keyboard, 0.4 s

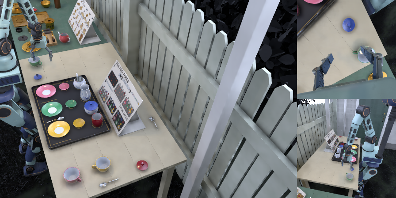R -667 1337 1696, 0 100 3, -100 0 -8, 106. Base. Camera 1443, 6 70 71, 100 -9 0

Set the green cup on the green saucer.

> a71 f11 w44 k2 q7
